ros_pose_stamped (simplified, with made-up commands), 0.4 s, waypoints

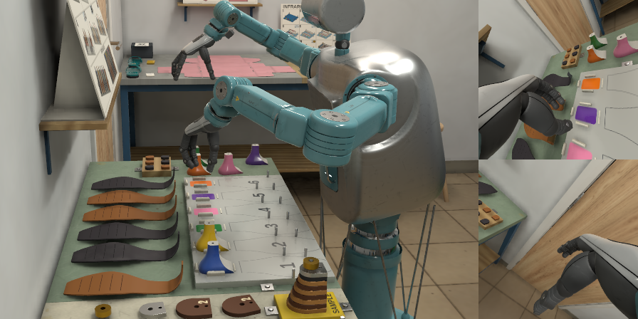R 503 -378 209, 0 0 -100, 100 0 0, 96, tips 15 -12 123, 24 105 124, 6 106 125. L 514 184 107, 0 1 -100, -73 68 1, 34, tips 15 -22 125, 23 -71 125, 6 -71 125. Base. Camera 600 1602 602, -12 -94 -32, -99 12 2
right_pose: {position: {x: 0.5026, y: -0.3780, z: 0.2094}, orientation: {x: 0.707, y: 0.707, z: -0.001, w: 0.002}}
right_gripper: {position: 0.0960}
right_thumb: {thumb_x: 0.0151, thumb_y: -0.0120, thumb_z: 0.1231}
right_index: {index_x: 0.0240, index_y: 0.1054, index_z: 0.1243}
right_middle: {middle_x: 0.0062, middle_y: 0.1063, middle_z: 0.1253}
left_pose: {position: {x: 0.5143, y: 0.1840, z: 0.1066}, orientation: {x: -0.400, y: 0.916, z: 0.004, w: 0.000}}
left_gripper: {position: 0.0339}
left_thumb: {thumb_x: 0.0152, thumb_y: -0.0220, thumb_z: 0.1247}
left_index: {index_x: 0.0235, index_y: -0.0709, index_z: 0.1252}
left_middle: {middle_x: 0.0065, middle_y: -0.0709, middle_z: 0.1249}
base: {forward: 0.0000, left: 0.0000, turn_left: 0.000}

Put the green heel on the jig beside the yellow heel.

right_pose: {position: {x: 0.5023, y: -0.3780, z: 0.2097}, orientation: {x: 0.707, y: 0.707, z: 0.000, w: 0.002}}
right_index: {index_x: 0.0241, index_y: 0.1055, index_z: 0.1243}
right_middle: {middle_x: 0.0061, middle_y: 0.1063, middle_z: 0.1253}
left_pose: {position: {x: 0.5147, y: 0.0202, z: 0.1068}, orientation: {x: -0.617, y: 0.787, z: 0.000, w: -0.001}}
left_gripper: {position: 0.0345}
left_thumb: {thumb_x: 0.0145, thumb_y: -0.0219, thumb_z: 0.1247}
left_index: {index_x: 0.0235, index_y: -0.0713, index_z: 0.1259}
left_middle: {middle_x: 0.0065, middle_y: -0.0709, middle_z: 0.1248}
base: {forward: -0.0001, left: -0.0001, turn_left: 0.000}
